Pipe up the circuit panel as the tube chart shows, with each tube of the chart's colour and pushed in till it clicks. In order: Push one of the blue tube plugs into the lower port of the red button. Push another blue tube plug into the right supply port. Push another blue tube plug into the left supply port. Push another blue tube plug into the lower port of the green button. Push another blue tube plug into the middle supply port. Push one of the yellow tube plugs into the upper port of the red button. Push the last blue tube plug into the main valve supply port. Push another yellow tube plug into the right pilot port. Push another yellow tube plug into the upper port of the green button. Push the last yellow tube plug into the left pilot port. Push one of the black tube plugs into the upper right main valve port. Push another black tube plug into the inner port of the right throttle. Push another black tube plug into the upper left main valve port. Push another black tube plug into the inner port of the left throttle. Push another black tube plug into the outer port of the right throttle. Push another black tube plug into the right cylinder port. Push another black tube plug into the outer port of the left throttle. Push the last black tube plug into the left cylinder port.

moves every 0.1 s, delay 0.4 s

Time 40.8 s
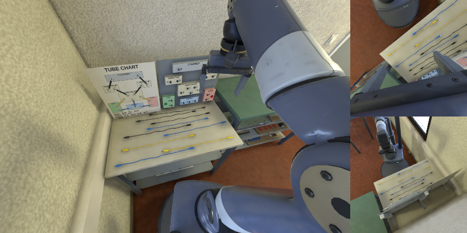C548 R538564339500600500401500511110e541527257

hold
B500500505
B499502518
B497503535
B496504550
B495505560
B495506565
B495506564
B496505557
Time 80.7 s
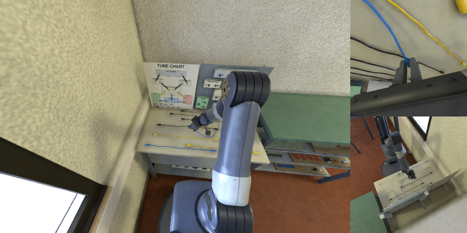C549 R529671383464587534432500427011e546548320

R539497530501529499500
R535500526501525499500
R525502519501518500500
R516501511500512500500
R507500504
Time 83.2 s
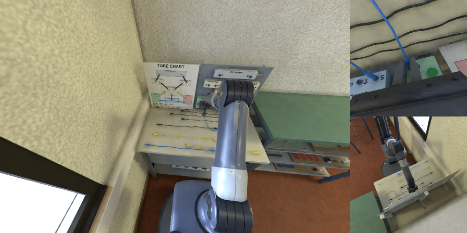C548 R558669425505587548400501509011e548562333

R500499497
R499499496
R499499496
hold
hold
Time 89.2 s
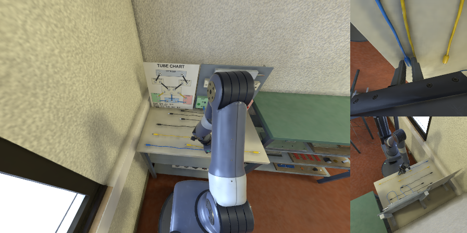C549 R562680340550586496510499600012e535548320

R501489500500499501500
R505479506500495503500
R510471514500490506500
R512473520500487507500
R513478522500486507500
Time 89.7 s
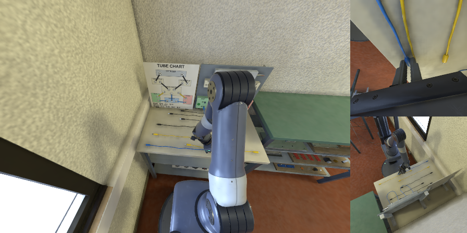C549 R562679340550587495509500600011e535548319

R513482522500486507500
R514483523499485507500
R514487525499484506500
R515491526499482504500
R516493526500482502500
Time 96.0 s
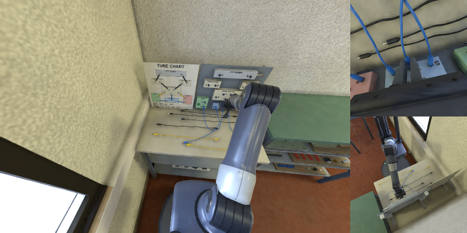C548 R594668420505587550400500509011e567564330

R499499497
R499498494
hold
hold
R500500498
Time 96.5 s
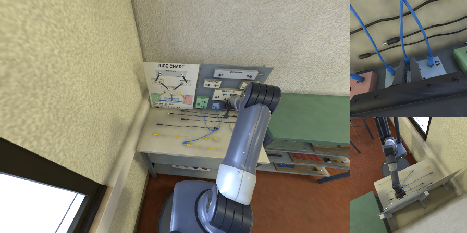C549 R594668419505586551400500509011e567563329

hold
R500499499
R500497500
R500496501
R500496504
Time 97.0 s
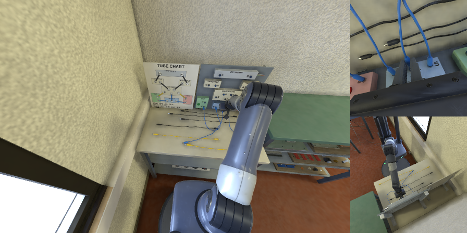C549 R594668418505586551400500509011e567562328

R501498506
R501499506
R500498505
R500498505
hold
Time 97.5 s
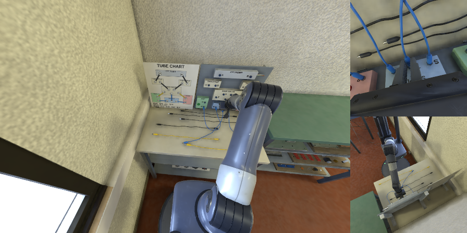C549 R594667419505586551400500509011e567562328

hold
R500499505
R501499508
R501499511
R501499513501500500500
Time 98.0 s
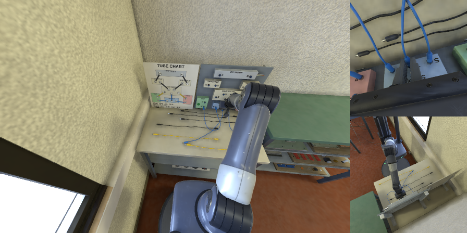C549 R594667421505586550400500509011e567564330

hold
hold
R500499503
R500499497
R500499496
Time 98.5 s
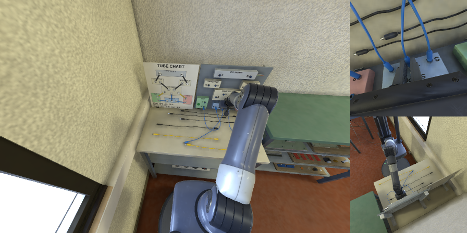C548 R594667423504588548400500509011e567565331

hold
hold
R499499497500500500513
hold
hold
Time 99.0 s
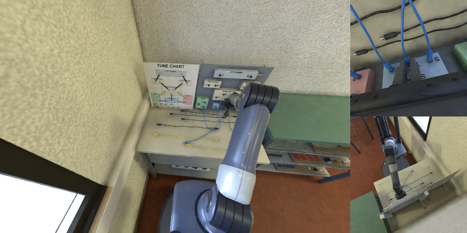C549 R594667422505586551400500509011e567564330

hold
R500497497
R500492495
R499484487
R498477477
R500471466500503500500
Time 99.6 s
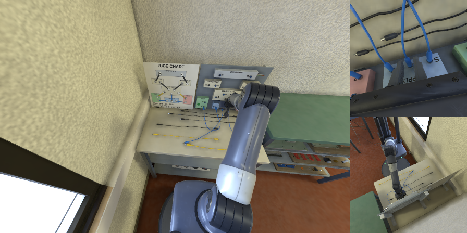C549 R594667422505586551400500509024e567564330

R504466458500508500500
R510461455499514500500
R516456455499520500500
R522462454500526500500
R525477452500531501500
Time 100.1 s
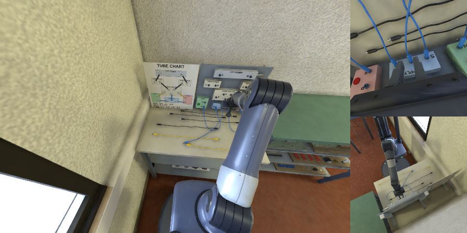C549 R594657412506586551401500511024e565554321

R527496449499534501500
R529512446499535500500
R530523446499535500500
R529531446499535500500
R528534447500534500500
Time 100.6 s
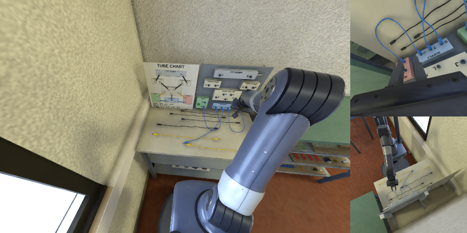C548 R603639388525586544413500549024e559538301

R526535449500533500500
R525533452499531500500
R523531455499529500500
R519525463500524500500
R513517474500517500500
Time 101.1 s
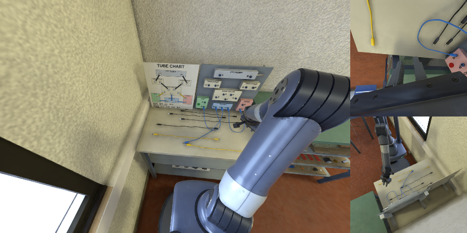C549 R618651359546587521460499592024e563537298

R508510484499511499500
R503504493
hold
hold
hold
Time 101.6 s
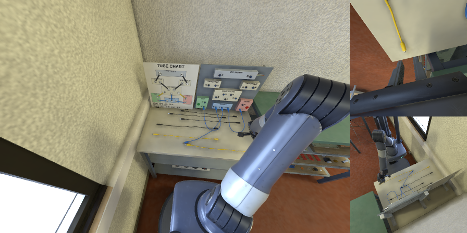C549 R629666338549587498506499600024e572543303

hold
hold
R500500500
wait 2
R500499500
hold
R500501500
R501507500
R502515500500501501500
R502521500
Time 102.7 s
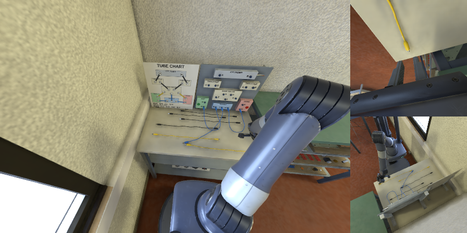C549 R630667337550586495510500600024e573544304

R501524500501502500500
R501522499
R500517499500500500500
R500511499
R499506500
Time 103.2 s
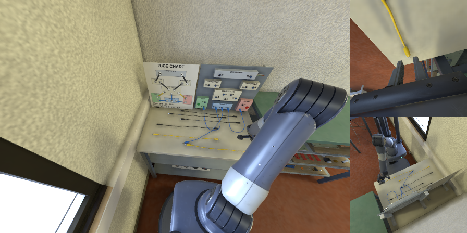C549 R631674337549587494511500599024e576548308

R499503500
hold
hold
R500501499500500500494
R500499499500500500476
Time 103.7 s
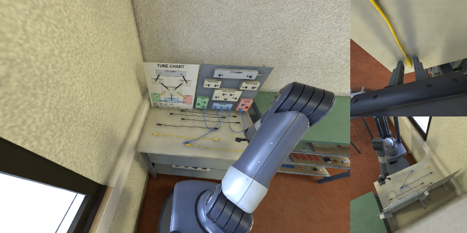C548 R631681337550587494512500599024e580553312

hold
hold
hold
R500498500
R500494500
R500488501500499501500
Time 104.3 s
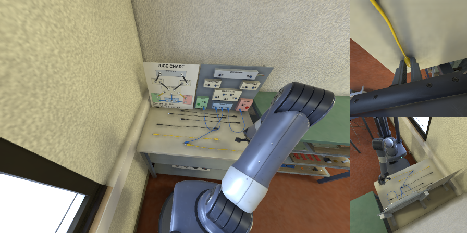C549 R631681337550586494512500599011e580553312

R501478507501495503500
R502469513501491505500
R502469518500488507500
R502474520500487508500
R503477522500486508500
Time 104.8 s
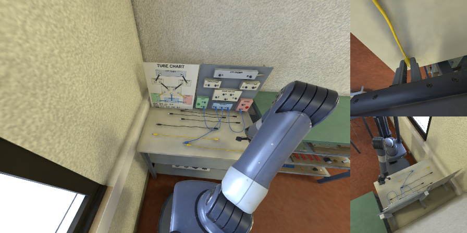C549 R631677337549587495510500599011e579551311

R503478523499484507500
R504477533498477507500
R504476545498469506500
R505481551499465503500
R505487552502465498500
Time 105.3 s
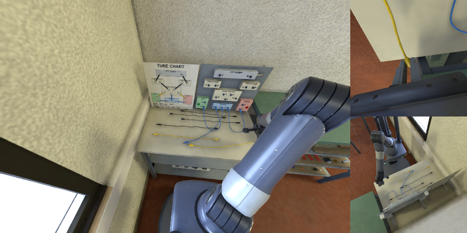C549 R632662348537593505487500599011e575544303

R505492550506466494500
R504494548509467491500
R504497546510468492500
R504499545510469494500
R504501543507470496500
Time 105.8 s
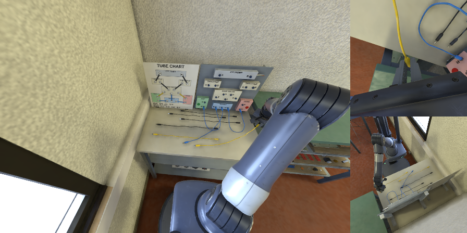C549 R635653373525594522435500576011e577547306

R503502540503472498500
R502502530501479500500
R501502519501486500500
R501500508501493500500
hold
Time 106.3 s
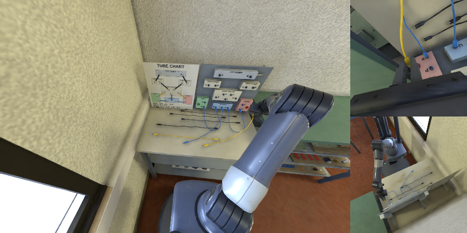C549 R637652398514587547404500527011e582555313

R500499499
hold
hold
hold
R499499499
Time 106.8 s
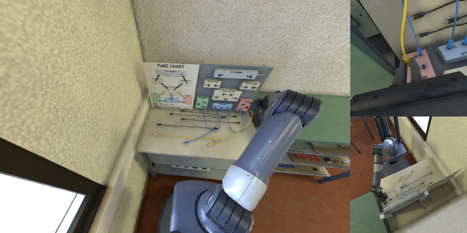C549 R637653405505587550400500509011e587563318

R499499498
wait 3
R494501504
R488504508499500500500
R484507512
R483508513499500500500
R487506513
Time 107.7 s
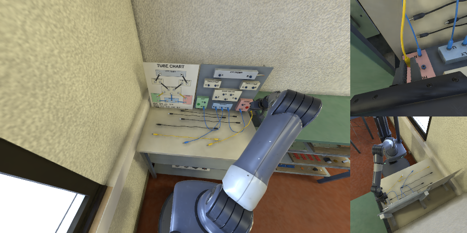C549 R637653405505587550400500510011e587563318

R495501512
R499499510
R500500508
R500499508
R501498508
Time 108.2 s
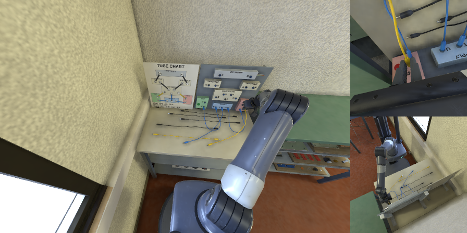C549 R630656412505588548400500510011e584566322

R501499506
R501500506
hold
R500500502
hold
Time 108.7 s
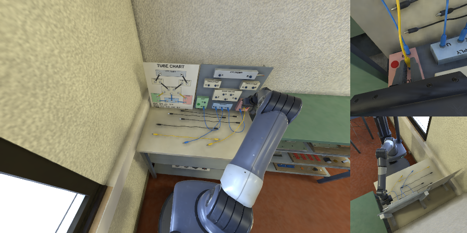C548 R630656417504588548400500510011e584569325

hold
R500500505
R501500508
R501500511
R501499513502500499500
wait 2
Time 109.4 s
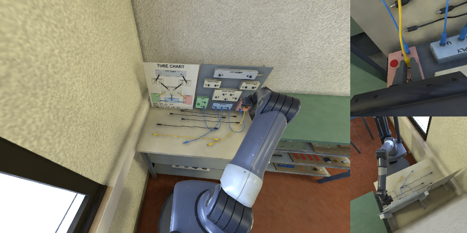C548 R630656418504588548400500510011e584570326

R500499503
R500499497
R500499496
hold
R499498497
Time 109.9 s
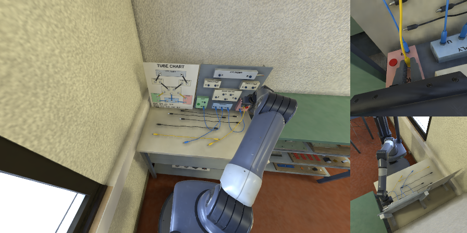C548 R630656419504588546400500509011e584572328

hold
R499498497500500500513
hold
hold
hold
R500499498
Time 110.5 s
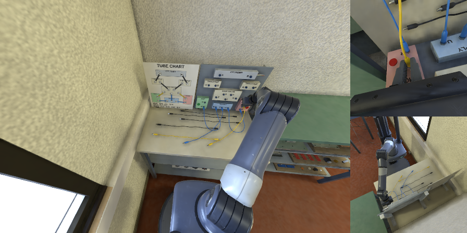C549 R630656418505587549400500510011e584570325

R500495496
R499489492
R498481483
R495477473500498500500
R485480465500493500500
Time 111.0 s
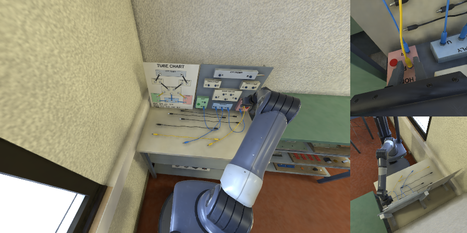C549 R630656418505587549400500510024e584570325

R472487460500488500500
R457495463500480500500
R446502468499474500500
R438506471499470501500
R436506472500468501500
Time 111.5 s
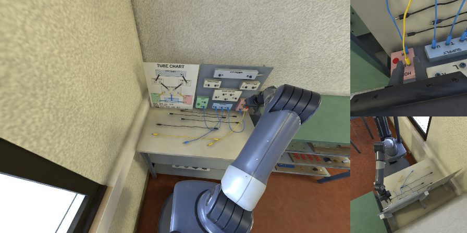C549 R626647405502587549400501503024e581558317

R436506472500468501500
R436507472500468501500
R435507472500468501500
R436507471500468500500
R437506472500468500500
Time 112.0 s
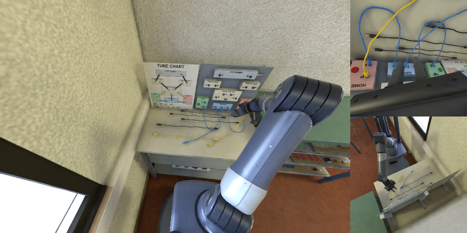C549 R596648389478587544411501454024e572546308

R437506471499468501500
R438507471499468501500
R438508471500469501500
R442512473500471501500
R446518475499472500500
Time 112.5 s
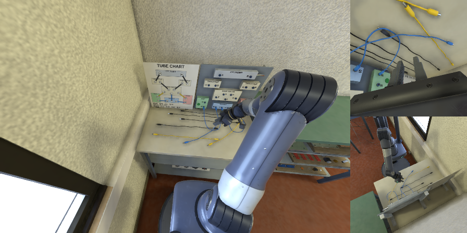C549 R562652374457587525452501412024e562541305

R452523478499475500500
R458524480500479501500
R469519485500484501500
R481512490500490500500
R492506495
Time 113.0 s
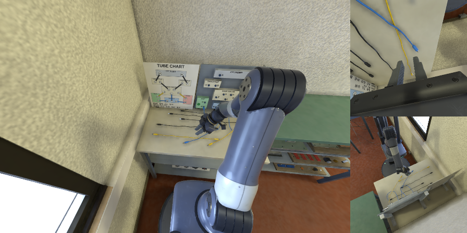C549 R531659360451587498504500400024e551541309

R498502498500499501500
hold
hold
hold
hold
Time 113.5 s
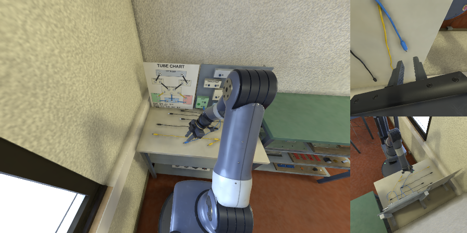C549 R519667354452587488525500403024e544545316

R501499499
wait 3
R500507500500499500500
R500515501
R500522502500499500500
R500525502
R500522501
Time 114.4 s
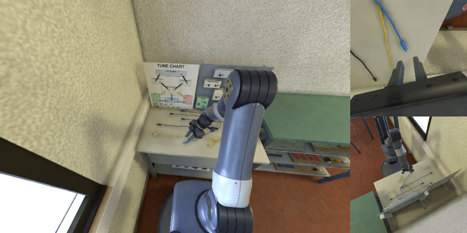C549 R519667354451586487525500403024e544545316

R500516500
R501510499
R501506499
R500503499
hold
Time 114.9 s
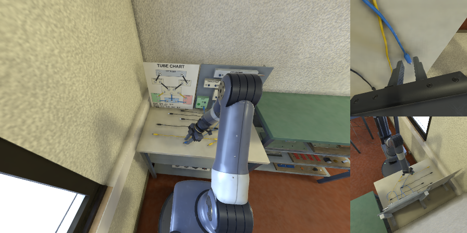C549 R518679355451586487526500404024e545552324

hold
R500500499500500500494
R501499499500500500476
hold
hold
hold
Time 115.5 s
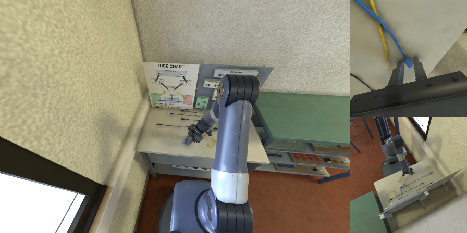C549 R519681355451586487526500404024e545554326

R500498499
R500494500
R502488500
R509481505500505500500
R518475511500512500500
R531472520500521500500
